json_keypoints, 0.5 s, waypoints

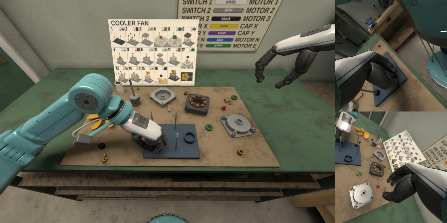R 494 -288 202, 0 0 -100, 71 70 0, 30, tips 15 24 124, 23 69 125, 6 69 125. L 372 52 39, -3 -2 -100, 9 100 -2, 17, tips 15 -31 124, 24 -63 125, 7 -63 125. Base. Head 0 48. Camera 200 0 399, 67 0 -74, 0 -100 0
{"right": {"points": [494.3, -288.6, 322.5, 476.3, -305.8, 202.4, 511.9, -270.7, 202.5], "thumb": [14.8, 24.0, 124.0], "index": [23.4, 68.9, 125.4], "middle": [6.0, 69.4, 125.1]}, "left": {"points": [375.5, 54.2, 159.3, 373.8, 70.6, 39.0, 370.5, 33.8, 39.7], "thumb": [15.0, -31.1, 123.7], "index": [24.3, -63.4, 125.3], "middle": [6.7, -62.9, 125.1]}, "base": [0.0, 0.0, 0.000], "head": [0.000, 0.838]}

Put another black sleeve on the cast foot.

{"right": {"points": [494.4, -288.6, 322.3, 476.3, -305.9, 202.3, 512.1, -270.6, 202.3], "thumb": [14.7, 23.8, 124.0], "index": [23.4, 69.0, 125.5], "middle": [6.0, 69.6, 125.2]}, "left": {"points": [375.6, 54.5, 196.3, 373.8, 71.1, 76.0, 370.5, 33.9, 76.7], "thumb": [14.9, -30.7, 124.4], "index": [24.5, -63.6, 125.3], "middle": [6.7, -63.0, 125.2]}, "base": [0.0, 0.1, 0.000]}
